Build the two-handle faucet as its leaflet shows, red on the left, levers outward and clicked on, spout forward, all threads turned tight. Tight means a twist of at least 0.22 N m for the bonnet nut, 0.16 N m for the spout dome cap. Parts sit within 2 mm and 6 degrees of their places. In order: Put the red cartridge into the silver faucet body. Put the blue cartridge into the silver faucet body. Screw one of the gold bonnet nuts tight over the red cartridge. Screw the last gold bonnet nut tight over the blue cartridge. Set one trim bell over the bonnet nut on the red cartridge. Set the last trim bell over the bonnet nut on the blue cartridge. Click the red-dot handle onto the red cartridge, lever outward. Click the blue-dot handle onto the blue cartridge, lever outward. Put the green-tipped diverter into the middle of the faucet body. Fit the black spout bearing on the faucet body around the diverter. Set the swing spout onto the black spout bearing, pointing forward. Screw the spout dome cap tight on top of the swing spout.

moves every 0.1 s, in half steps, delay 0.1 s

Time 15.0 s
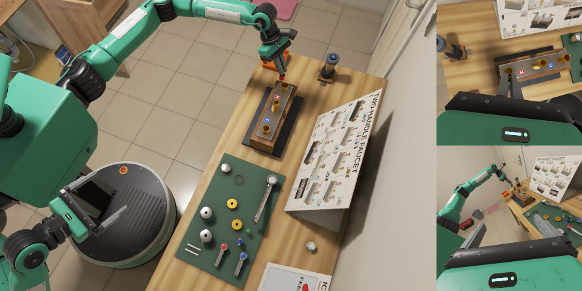C564 R418691314561536571569522431110e365738214 L544742441534587465428500430006e438699491

L510518485
L502516495
hold
L496500500
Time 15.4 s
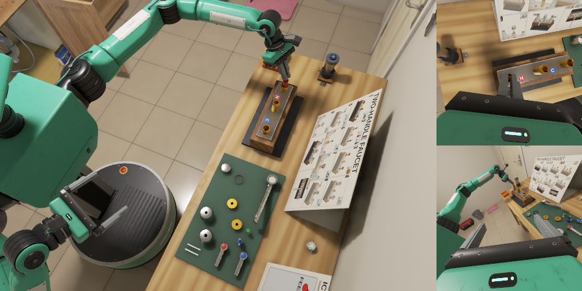C564 R418691314561536571569522431110e365738214 L547746438533587465428499430006e441699488

hold
hold
hold
L497496499
L497494499
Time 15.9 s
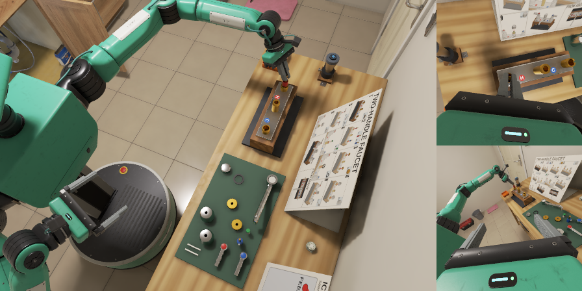C564 R418691314561536571569522431110e365738214 L547747438534587465428499430006e441699488

hold
hold
L496496497
hold
hold
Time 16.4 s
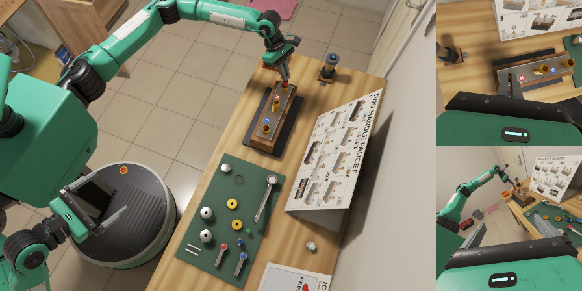C564 R418691314561536571569522431110e365738214 L547746438534587465428499430006e441699488

L497500499
L497504499
L497506499
L497508499
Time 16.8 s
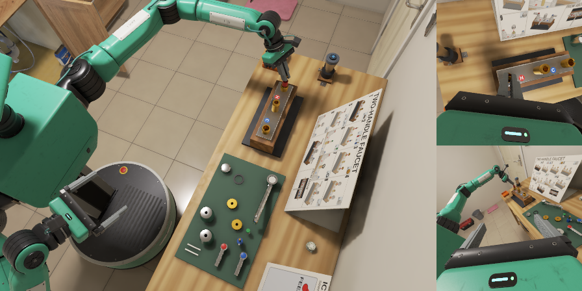C564 R418691314561536571569522431110e365738214 L547747438534587465428499430006e441699488

L497508499
L497508499
L497506499
L497508499
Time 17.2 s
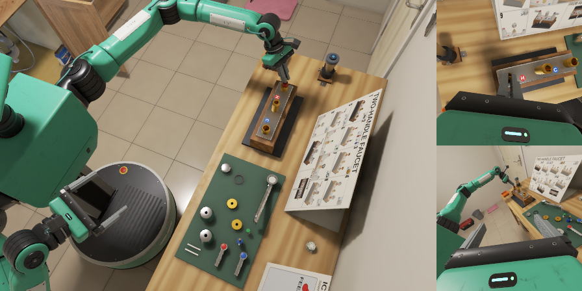C564 R418691314561536571569522431110e365738214 L547750438534587465428499430006e441700488

L497508499
L497508499
L497508499
L497506499
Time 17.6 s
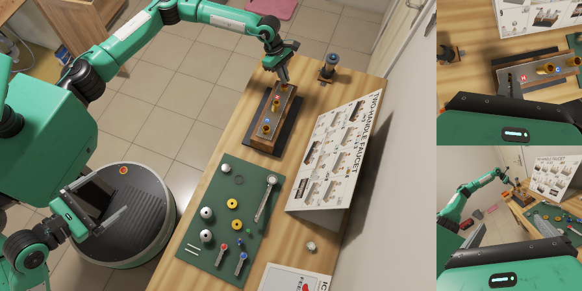C564 R418691314561536571569522431110e365738214 L547752438534587465428499430006e441700488

L497504499
hold
hold
hold
L496500497500500500516
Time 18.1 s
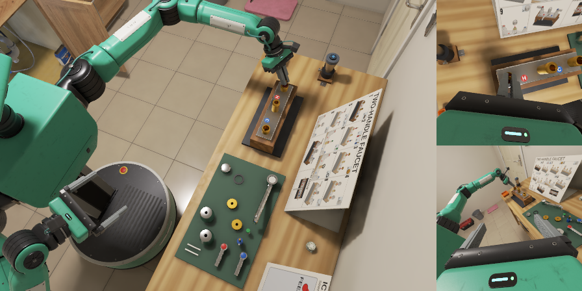C564 R418691314561536571569522431110e365738214 L547753438534587465428500430006e441701488

hold
hold
L499496498
L497486499
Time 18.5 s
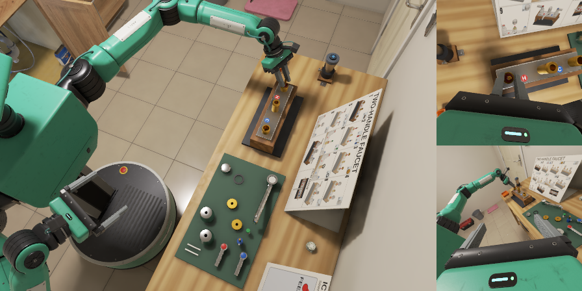C564 R418691314561536571569522431110e365738214 L547754438534587465428499430022e440701488

L497470499
L496452493500500500512
L491438480
L482446455500498500500e508482493
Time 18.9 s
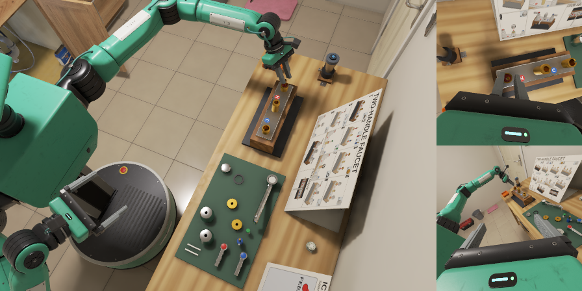C564 R418691314561536571569522431110e365738214 L547747437534587464428499430022e441700488

L473472426500494500500e509482491
L468496408502494499500e512492489
L467508402500494500500e520496482
L466512400500494500500
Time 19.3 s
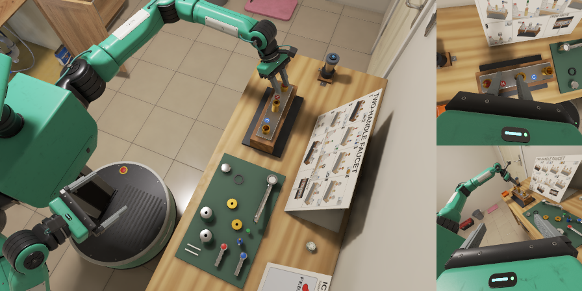C564 R418691314561536571569522431110e365738214 L541742420535587466431500428034e442697487

L464510401500494500500
L464510401499494498500
L466510400499494498500
L466510400498494501500
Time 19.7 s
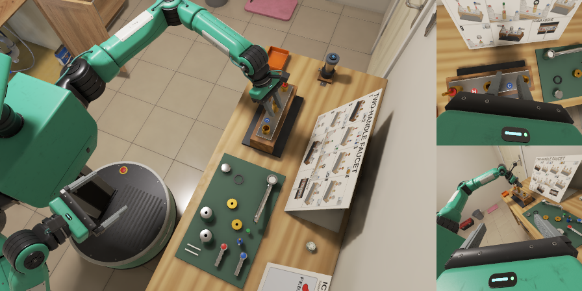C564 R418691314561536571569522431110e365738214 L534745399537587468435500424034e446696482

L467510402498494501500
L467512402500494500500e540484449
L465510403500494500500
L465508403499494498500
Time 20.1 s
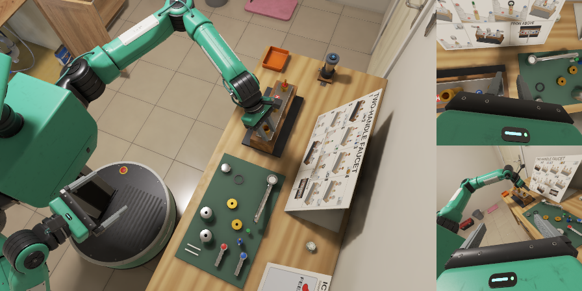C564 R418691314561536571569522431110e365738214 L527748377538587469438500421034e454694473

L465512403499494498500
L465512403500494500500
L468510404500494500500e541494421
L467510402500494500500e538490418
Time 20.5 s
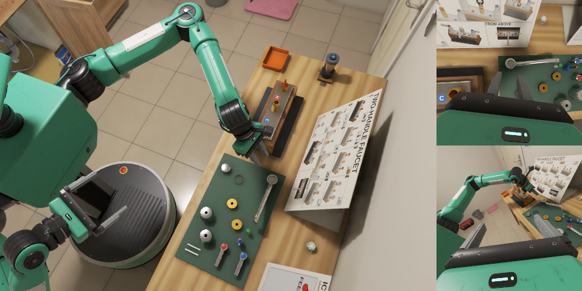C564 R418691314561536571569522431110e365738214 L520751355540587471442500418034e463692459

L465510403499494498500e534494416
L465512403499494498500e531498410
L466512404498494501500e527500411
L465510403498494501500
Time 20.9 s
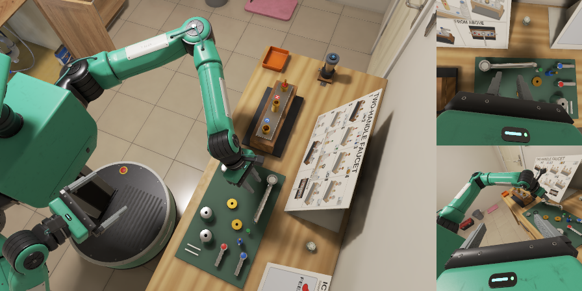C564 R418691314561536571569522431110e364738214 L513754333542587473446500416034e470691441

L466510404500494500500
L466512404499494498500
L465510403499494498500
L470512412500494500500e502506403
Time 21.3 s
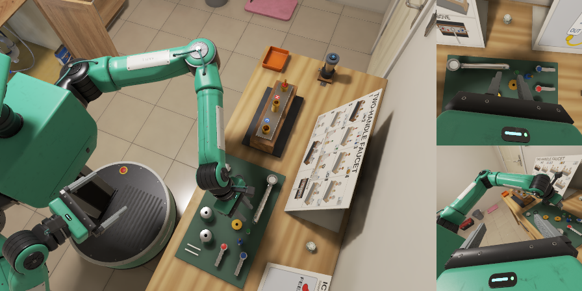C564 R418691314561536571569522431110e364738214 L505757312543586475451500413034e474692419

L472518424500494500500e498508412
L479522445e497516436
L488526470e498518462
L494518489
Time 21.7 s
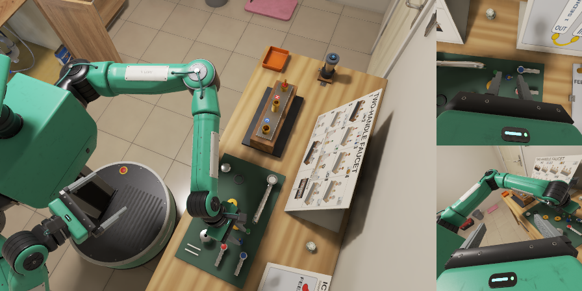C564 R418691313561536571569522431110e365738214 L500762297544587477454500411034e474694401

L497508499
hold
hold
hold
hold
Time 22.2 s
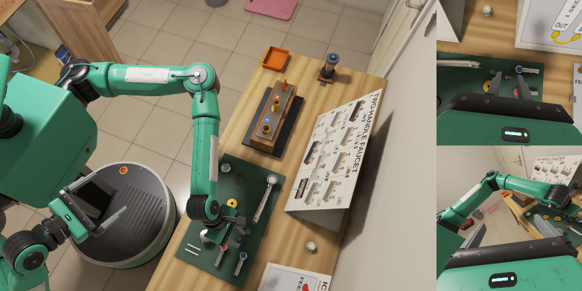C564 R418691313561536571569522431110e365738214 L500764296544586476453500412034e473695399

L499498503
L500498504
L500500504
hold
L499498503
hold
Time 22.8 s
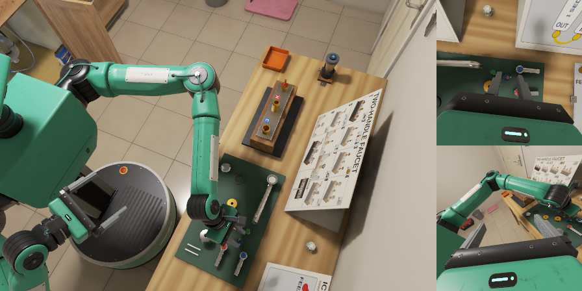C564 R418691313561536571569522431110e365738214 L500764296544586476453500412034e473695399

L499498503
L500510504
L500522504
L502530504499498498500
L499532503
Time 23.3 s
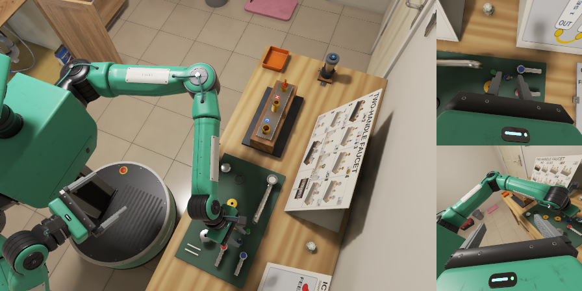C564 R418691314561536571569522431110e365738214 L501766296544586477453500412034e474697400

L498530501
L498524501
L498512501
hold
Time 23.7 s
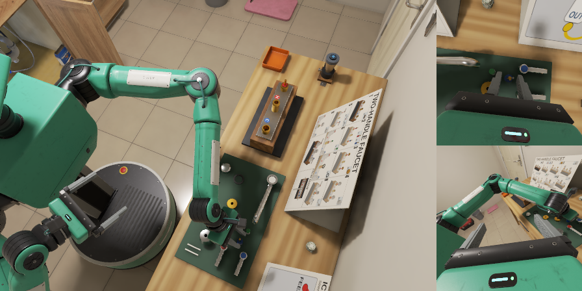C564 R418691313561536571569522431110e365738214 L501773297545586477454500411034e474701399

hold
L498498501500500500466
hold
hold
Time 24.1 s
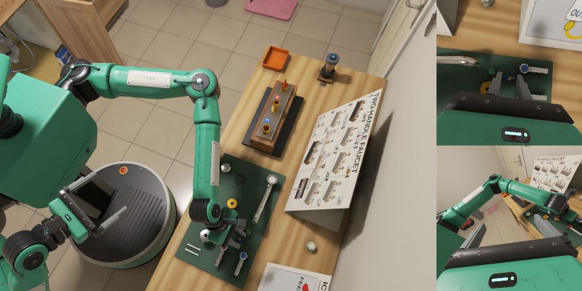C564 R418691314561536571569522431110e365738214 L501774296545586477454500411022e474701399

hold
hold
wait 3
L499482503
L497462504
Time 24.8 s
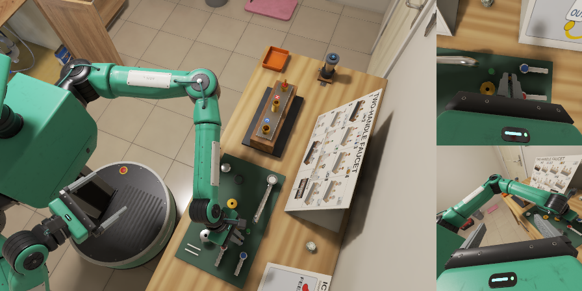C564 R418691313561536571569522431110e365738214 L501774296545586477454500411006e474701399

L499438507500502500500
L501422515e499456519
L507418537
L510424561500502500500
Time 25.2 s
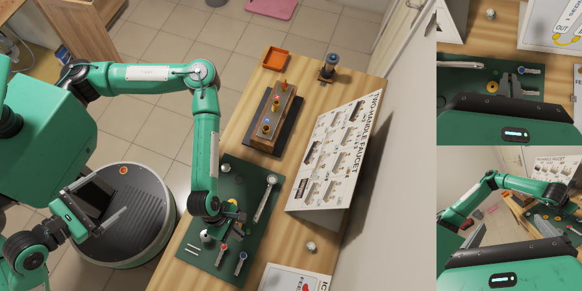C564 R418691313561536571569522431110e365738214 L501760299545586476453500412006e474694402

L515444583500504500500
L520468596500504500500
L521484602500504500500e491494596
L520490603500504500500e485496599
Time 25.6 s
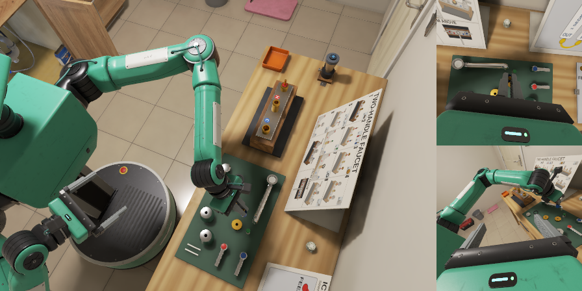C564 R418691314561536571569522431110e365738214 L505749317544586475451500413006e473689420

L519492601502504499500e482504596
L520492603502506499500e475502593
L520490603
L520490603500504500500
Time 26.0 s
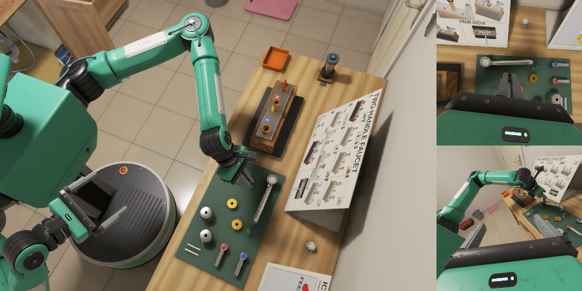C564 R418691314561536571569522431110e364738214 L510748340544586473448500415006e469688442

L521492602500504500500
L520492600500504500500
L519490601501504502500e457510576
L519490601500506500500e451506574
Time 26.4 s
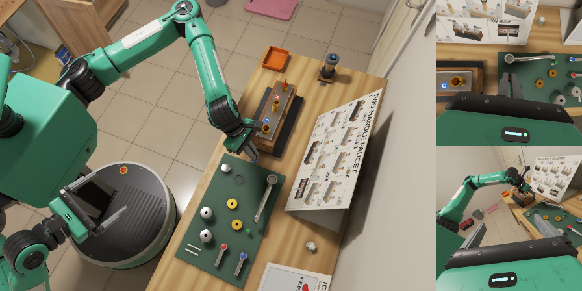C564 R418691314561536571569522431110e365738214 L515746362543586472445500417006e461691462

L520490603
L519492601502504499500
L516492589503504501500
L513492575
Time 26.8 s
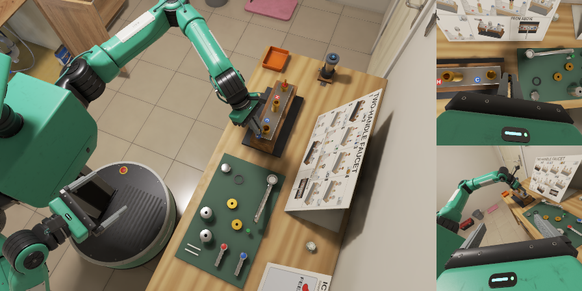C564 R418691314561536571569522431110e365738214 L519745385542586470442500419006e450694479

L510494556500502500500
L507496537
L502496520
hold
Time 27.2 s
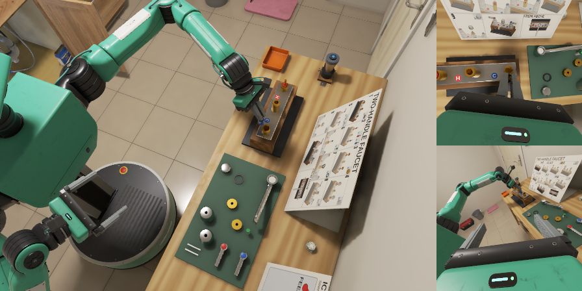C564 R418691314561536571569522431110e365738214 L522744396541586470441500420006e443696486

hold
hold
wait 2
L495498496
hold
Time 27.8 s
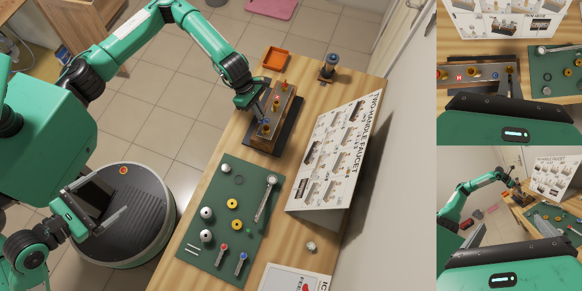C564 R418691314561536571569522431110e365738214 L522744396541586470441500419006e443696486

hold
hold
L510498490
L524502480
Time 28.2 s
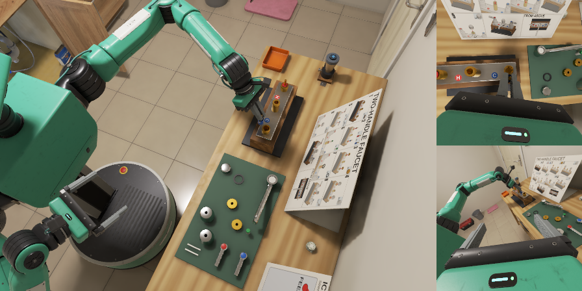C564 R418691314561536571569522431110e365738214 L522744395541586470441500419006e443696486

L523510479500502500500e523488476
L515512485e517492482
L505506493
hold
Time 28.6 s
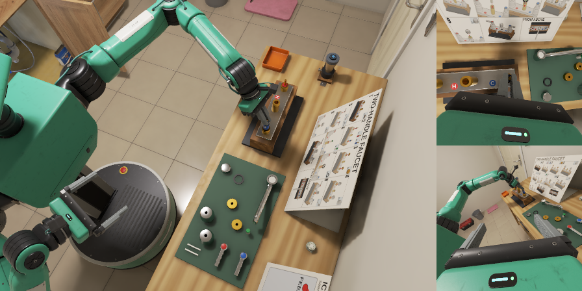C564 R418691314561536571569522431110e365738214 L527747391540586469440500420006e447695482

hold
hold
hold
L497502499
L497506499
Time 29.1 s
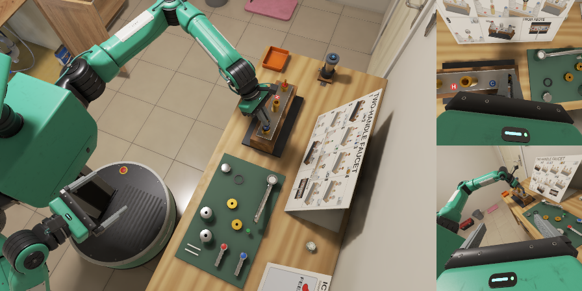C564 R418691314561536571569522431110e365738214 L527747391540586469440500420006e447695481

L497508499
L497508499
L497508499
L497508499
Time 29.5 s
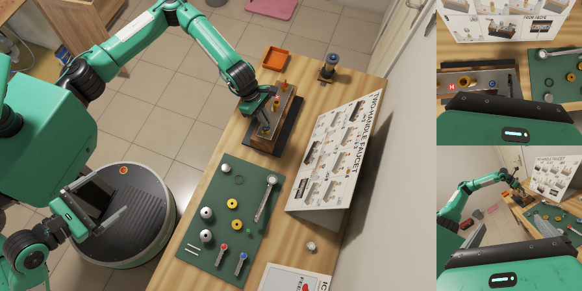C564 R418691314561536571569522431110e365738214 L527749392540586469440500420006e447695481

L497508499
L497508499
L497506499
L497508499
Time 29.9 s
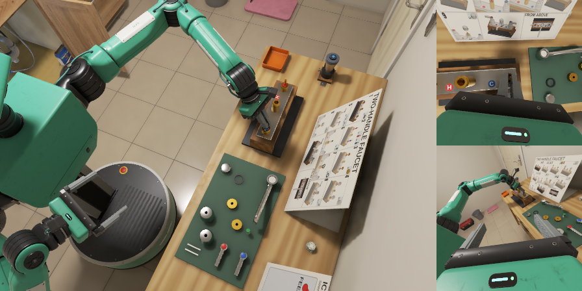C564 R418691314561536571569522431110e365738214 L527752392540586469440500420006e447696481

L497508499
L497506499
L497502499
hold
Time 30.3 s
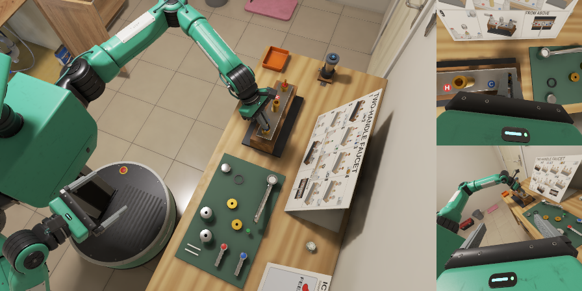C564 R418691314561536571569522431110e365738214 L527753392541586469440500420006e447697481

hold
L497498499500500500500
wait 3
L497498499500500500516
hold
hold
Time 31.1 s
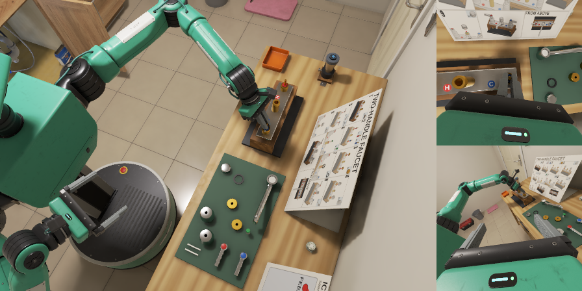C564 R418691314561536571569522431110e365738214 L527753392541586469440500420017e447697481

hold
L497492499
L497476499
L497458495501498502534
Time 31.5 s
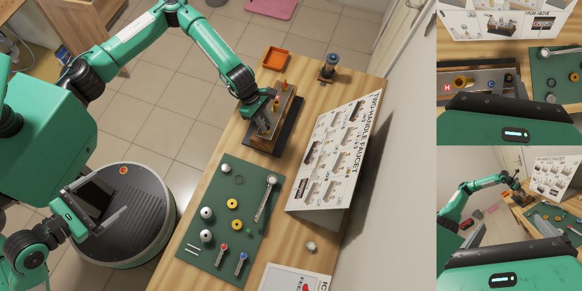C564 R418691314561536571569522431110e365738214 L526753391541586469440500420022e447697481

L492442481502494504500
L483446461504490507500
L473472430506482511500
L467504411510476515500e560468417
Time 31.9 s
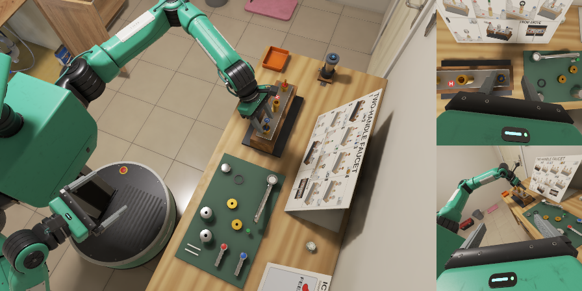C564 R418691314561536571569522431110e365738214 L524742386539588473445499416056e450693478

L465518403511476517500
L464518401509474516500
L462522405507474517500
L462520405505476518500e546488396
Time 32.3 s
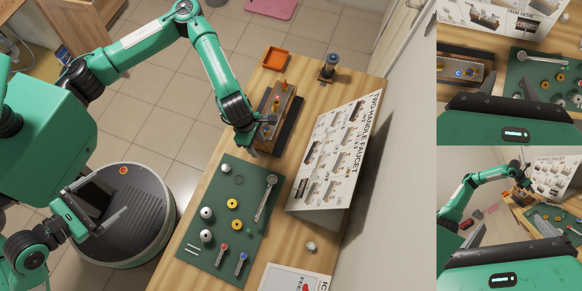C564 R418691314561536571569522431110e365738214 L517746364532594487463500407056e462688459

L464520404505476518500e539490392
L463520402505474518500e535498388
L463520402503474519500e528506392
L463518402502476520500e520506391
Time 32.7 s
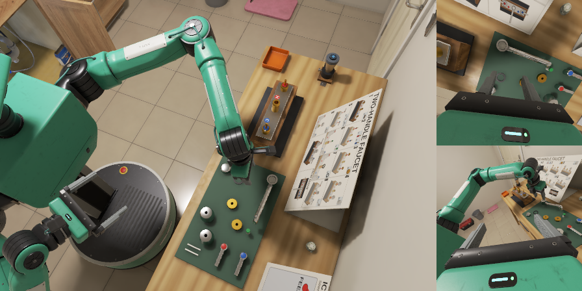C564 R418691314561536571569522431110e365738214 L509751343520598496482500402056e470686436

L461520403502476520500
L462522405501474518500
L463530406500476516500
L470544420499480514500
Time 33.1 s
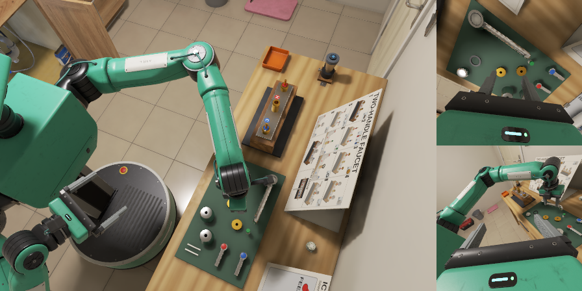C564 R418691314561536571569522431110e365738214 L501756321506600500501500400056e474688412

L481560449499486510500
L488562474498494505500
L494548494498498501500
L498530501
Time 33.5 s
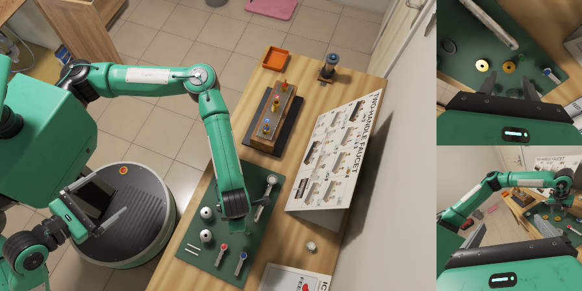C564 R418691313561536571569522431110e365738214 L497769311499600501510501401056e473696399

L499514503
hold
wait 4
L499496503
L500498504
